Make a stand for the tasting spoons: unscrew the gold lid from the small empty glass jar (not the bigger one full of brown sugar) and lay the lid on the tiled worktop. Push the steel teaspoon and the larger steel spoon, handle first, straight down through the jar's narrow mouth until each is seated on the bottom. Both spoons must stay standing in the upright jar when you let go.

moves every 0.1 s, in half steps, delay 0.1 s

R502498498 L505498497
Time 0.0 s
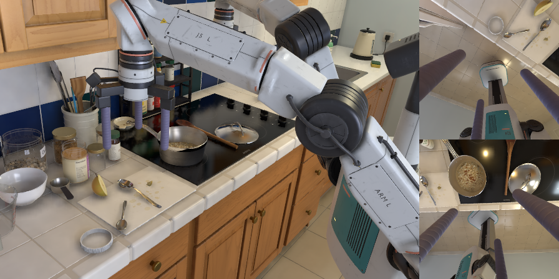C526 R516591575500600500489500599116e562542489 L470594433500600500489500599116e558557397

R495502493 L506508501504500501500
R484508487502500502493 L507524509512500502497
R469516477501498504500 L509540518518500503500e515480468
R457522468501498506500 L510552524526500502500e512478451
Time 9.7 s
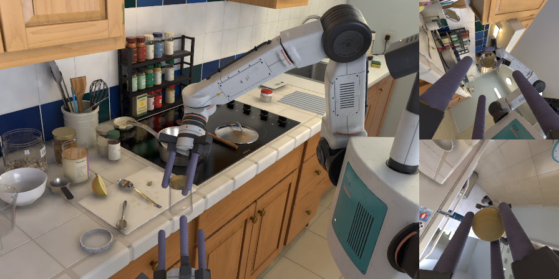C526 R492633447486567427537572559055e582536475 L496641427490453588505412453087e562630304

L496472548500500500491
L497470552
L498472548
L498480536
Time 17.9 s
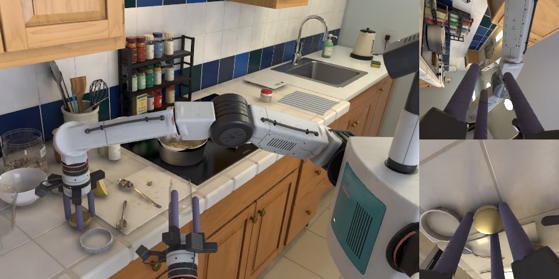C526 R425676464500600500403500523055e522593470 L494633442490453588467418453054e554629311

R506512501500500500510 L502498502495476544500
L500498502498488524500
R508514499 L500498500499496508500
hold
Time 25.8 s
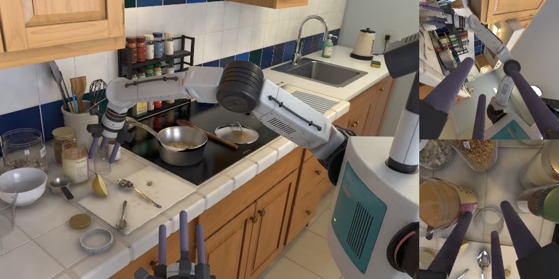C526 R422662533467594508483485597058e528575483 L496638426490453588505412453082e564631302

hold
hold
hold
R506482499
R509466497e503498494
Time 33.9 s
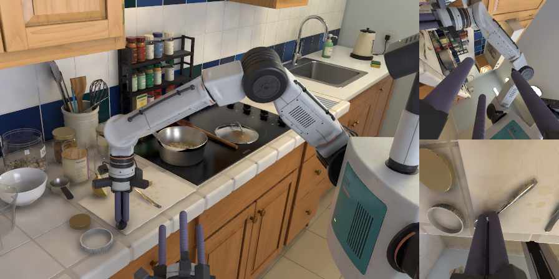C526 R453674467502599483490517598008e539564474 L496638425490453588505412453082e564631302

Re489498543
Re491500543
Re491502543
Re489504543
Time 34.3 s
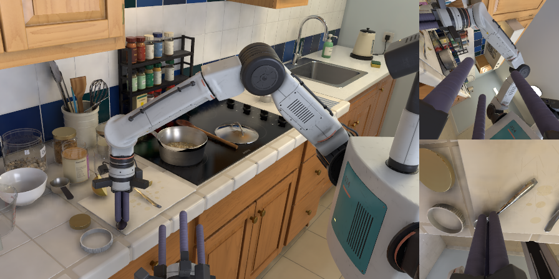C526 R453674467502599483490517598008e538562482 L496638426490453588505412453082e564631302

Re489506543
Re489508541
Re489510541
R504494501e492508537
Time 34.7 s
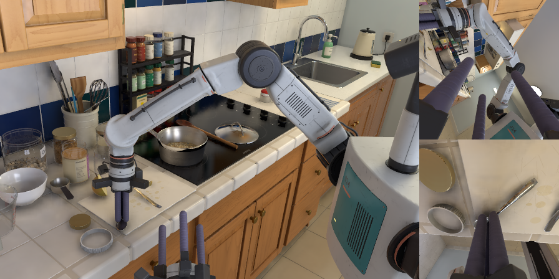C526 R453674467502599483490517598008e537562491 L496638426490453588505412453082e564631302

R504484501e495504528
R499470504498502502500e503498519
R495456507495508505500e511490518
R487446514490514511500e520480526
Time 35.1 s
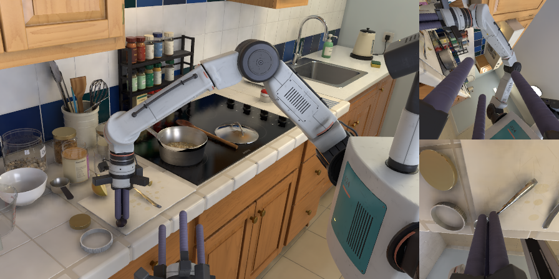C526 R453671467501598482490518598008e538561498 L496638426490453588505412453082e564631302

R476442522483522517500
R471444530478528523500
R467446537476532524500
R467444539475534526500
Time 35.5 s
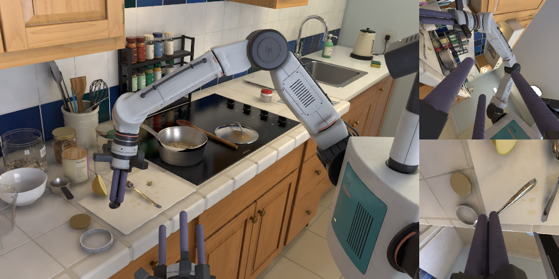C526 R448659471486595472503529596008e544555506 L496638425490453588505412453082e564631302

R469444539475534526500
R471442542477534527500
R472444546477534527500
R471448550475534526500
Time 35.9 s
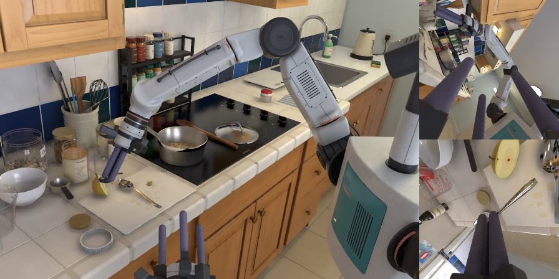C526 R440647480459583462519548586008e554550519 L496638426490453588505412453082e564631302

R471454554475534526500
R472460556475534526500
R474468558475534526500
R473472562477534527500
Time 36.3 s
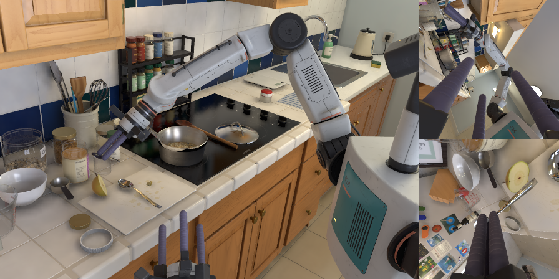C526 R434637492435566462528568568008e562551534 L496638426490453588505412453082e564631303

R475474565477534527500
R479476563475534526500
R481476564475534526500
R483478566475536526500
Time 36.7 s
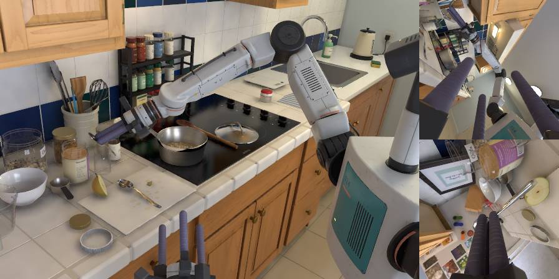C526 R428632506415545472529584546008e567561553 L496638426490453588505412453082e564631303

R487480567475536528500
R487480567477534529500
R489484563477534527500
R489488555475534526500
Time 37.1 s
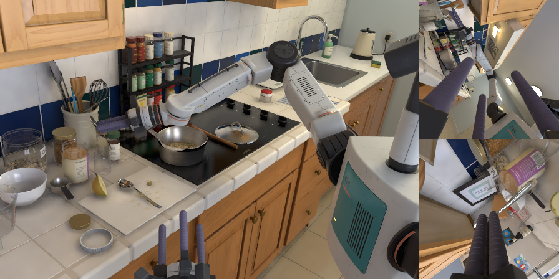C526 R424628521403523490520595523008e569581570 L496638426490453588505412453082e564631302

R488494545477534527500
R488498535480528523500
R490498521487520516500
R494498509492514511500
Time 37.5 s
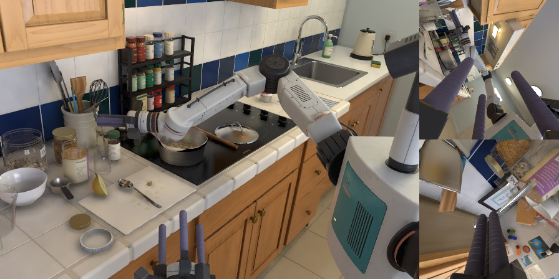C526 R421627531401505511505600502008e564592573 L496638426490453588505412453082e564631303

R500498502
hold
hold
hold
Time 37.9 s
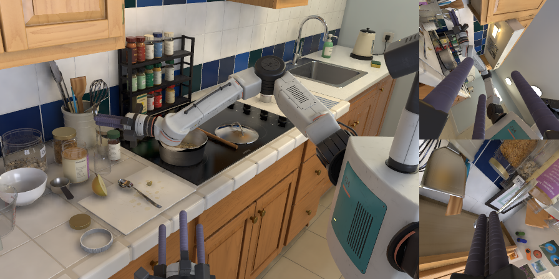C526 R420627533401501517501600498008e561592571 L496638426490453588505412453082e564631302

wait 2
R503496496
hold
R505496497
hold
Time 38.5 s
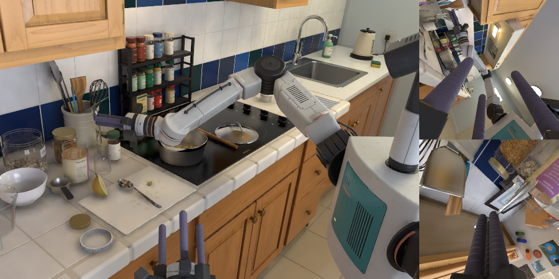C526 R420627533401501517501600498008e561592571 L496638426490453588505412453082e564631303

hold
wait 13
R502504498
R502514498
R500530498
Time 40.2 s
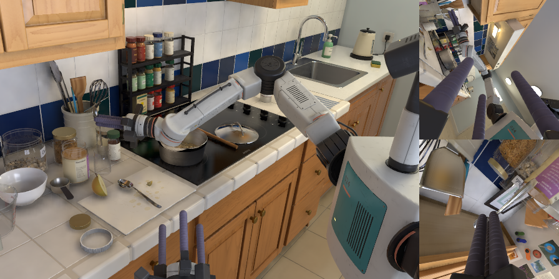C526 R420628532401501517501600498008e561592571 L496638426490453588505412453082e564631303

R500542498502500498500
R502550498
R504552501
R504554501
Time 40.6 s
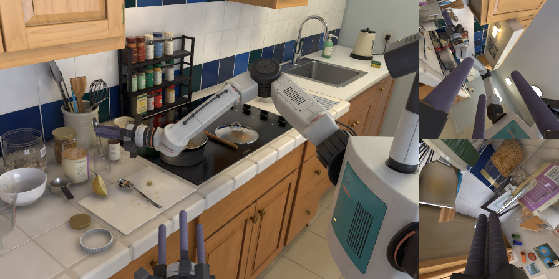C526 R420639532401502517502600499008e558594570 L496638426490453588505412453082e564631303

R502550498
R502540498
R502530498
R502518498
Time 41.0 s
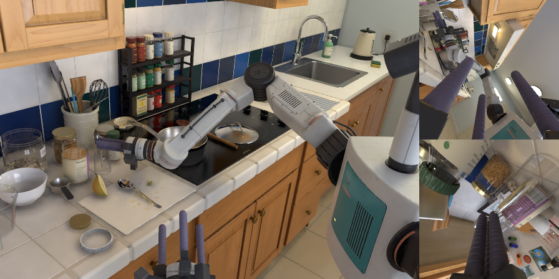C526 R420649533401502517501600499008e554598569 L496638426490453588505412453082e564631303

R502508498
hold
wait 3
R502496500500500500510
R502494500
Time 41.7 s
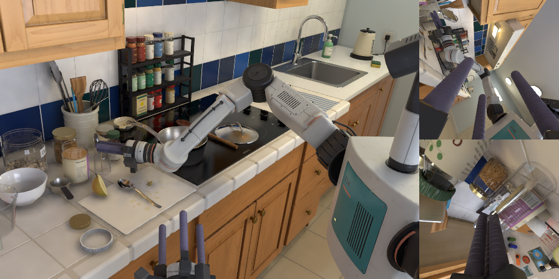C526 R420651532401501517501600499008e553599568 L496638426490453588505412453082e564631303

R504492499
hold
hold
hold
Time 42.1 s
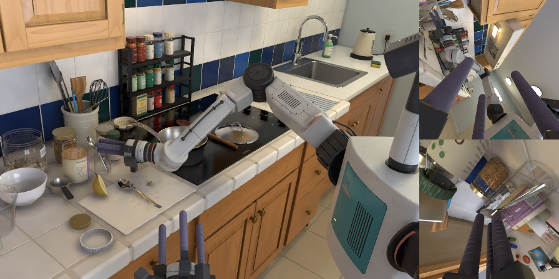C526 R420651532401502517501600499018e553598568 L496638426490453588505412453082e564631303

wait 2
R515496496
R529494495
R546490493497502493500
R554488493494504487503
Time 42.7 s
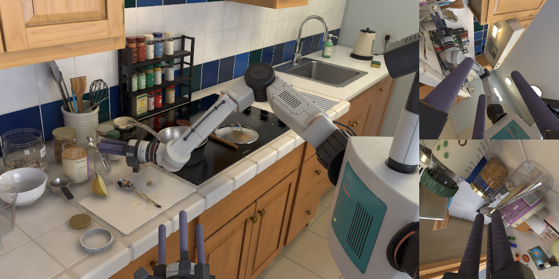C526 R423650532401502517501600499018e555598570 L496638426490453588505412453082e564631303

R552486492490508478500
R544488493487510469500
R536490490485510467505e520474501
R531494485483512467500e510484500
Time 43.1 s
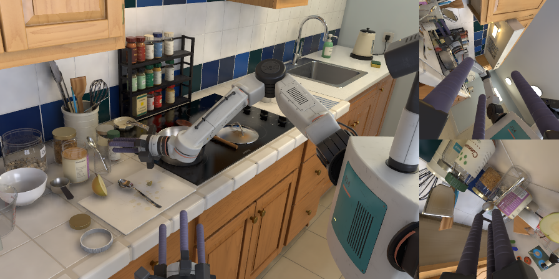C526 R433648530404519521517598492021e564594574 L496638426490453588505412453082e564631303

R528498478484512465500e499486494
R527502470484512463500e484484485
R525506460482512461504e471484477
R526508454481512458500e464482472
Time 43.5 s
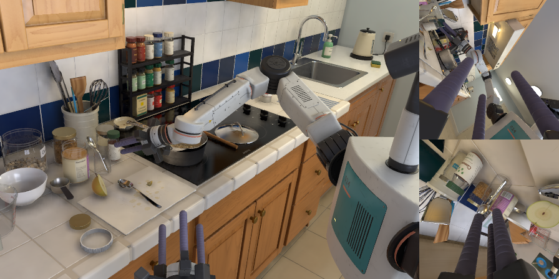C526 R439648526415546525541589478023e565592573 L496638426490453588505412453082e564631303

R527510450481512456500e460474463
R529508450479514454500
R531508448479514454500
R529510450479514456500
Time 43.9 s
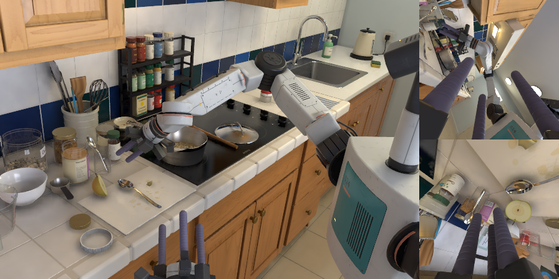C526 R445650516437574524563567461027e557586566 L496638426490453588505412453082e564631303

R527516458479514456503
R523528471479514456500
R519540483479514456500
R513552492482512462500
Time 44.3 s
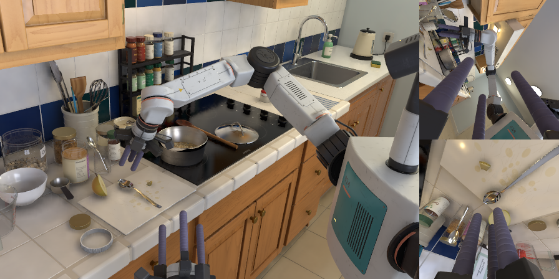C526 R450654507468593516576536445031e548582556 L496638426490453588505412453082e564631302

R511558496487508471500
R508558499491504482500
R504552501495502493500
R504538501
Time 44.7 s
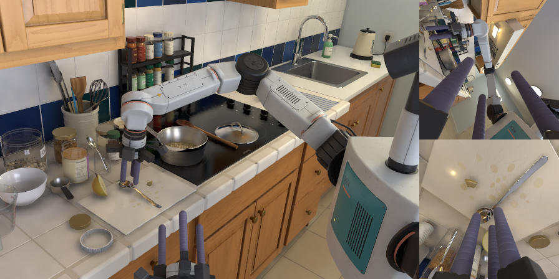C526 R452667505491599507578511438030e541587552 L496638426490453588505412453082e564631302

R502522500
R502510500
hold
hold
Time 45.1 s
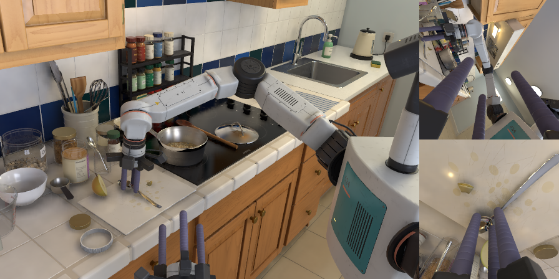C526 R452674505492599506577510437030e540590552 L496638426490453588505412453082e564631302

R502496498500500500470
hold
hold
hold
hold
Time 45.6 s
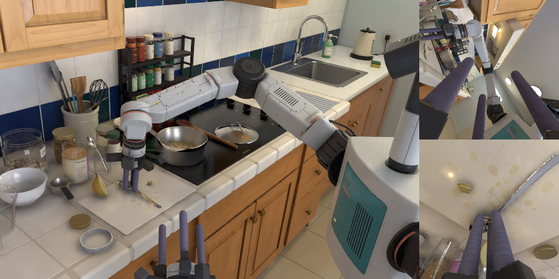C526 R452673505492599506577510437011e540590552 L496638426490453588505412453082e564631302

hold
hold
R502494500
R502484502
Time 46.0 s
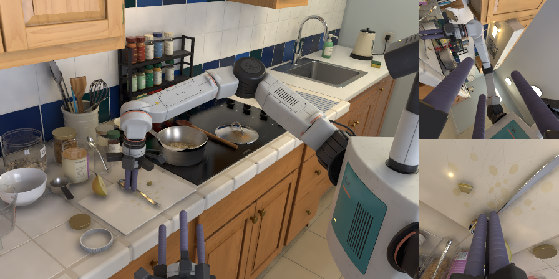C526 R452673505492599506577511437008e540590552 L496638426490453588505412453082e564631302

R497462504501500504500
R490442509505498509500
R481426517509494518500
R469416527514490527500
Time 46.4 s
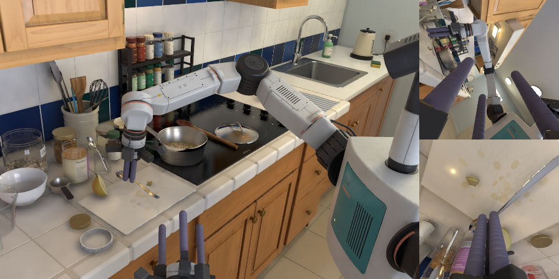C526 R450664507487599508577516439008e542587553 L496638426490453588505412453082e564631302

R462410534516488535500
R460408536518488539500
R461410536518488539500
R464414534520488540500
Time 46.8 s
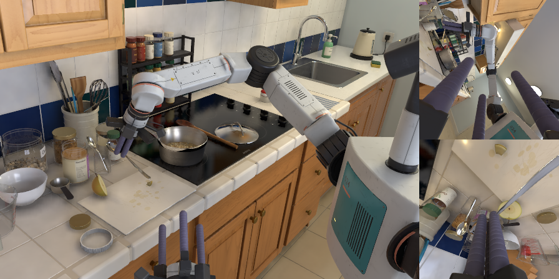C526 R441645514460590517575543449008e549581556 L496638426490453588505412453082e564631302

R464428534519488542500
R464440534519488542500
R466450535517486541500
R468456535517486541500
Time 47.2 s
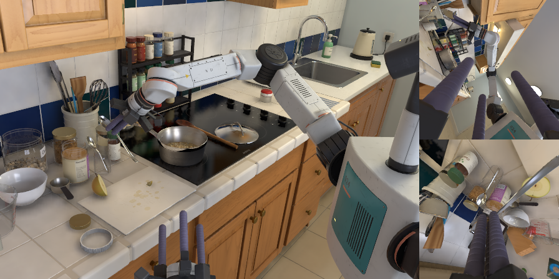C526 R433630522433570524561571464008e556580562 L496638426490453588505412453082e564631302

R470460535517488541500
R474464534520488540500
R477470531520486540500e517548533
R479472531517486541500
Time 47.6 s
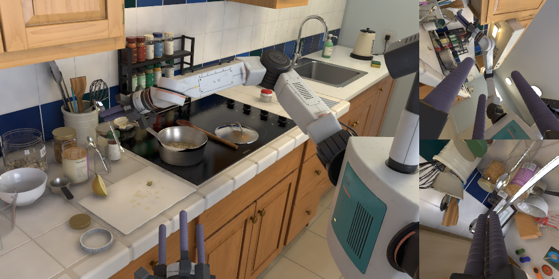C526 R426622530413543524539590481008e562586569 L496638426490453588505412453082e564631302

R479480527517488541500
R479488517516488537500
R483496507513492529500
R489498502509494520500
